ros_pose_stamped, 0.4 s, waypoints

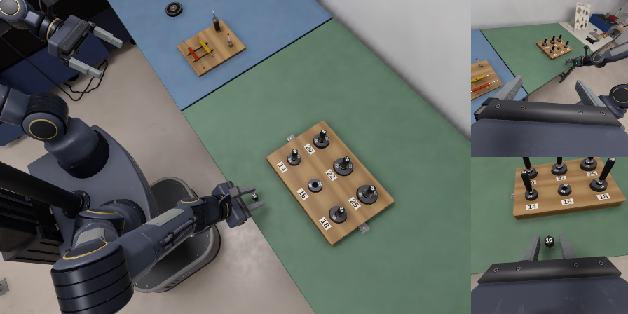R 438 -299 50, 73 -4 -68, -6 -100 0, 38. L 307 154 311, 53 -69 -49, -70 -68 22, 110. Base. Camera 364 -525 925, 10 38 -92, 83 -53 -13
right_pose: {position: {x: 0.4376, y: -0.2993, z: 0.0502}, orientation: {x: 0.916, y: -0.028, z: 0.399, w: 0.011}}
right_gripper: {position: 0.0382}
left_pose: {position: {x: 0.3068, y: 0.1535, z: 0.3108}, orientation: {x: 0.816, y: -0.282, z: 0.420, w: 0.279}}
left_gripper: {position: 0.1100}
base: {forward: 0.0000, left: 0.0000, turn_left: 0.000}

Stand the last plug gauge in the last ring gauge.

right_pose: {position: {x: 0.4372, y: -0.2998, z: 0.0497}, orientation: {x: 0.916, y: -0.028, z: 0.400, w: 0.011}}
right_gripper: {position: 0.0002}
left_pose: {position: {x: 0.3067, y: 0.1535, z: 0.3109}, orientation: {x: 0.816, y: -0.282, z: 0.420, w: 0.279}}
base: {forward: 0.0001, left: 0.0000, turn_left: 0.000}
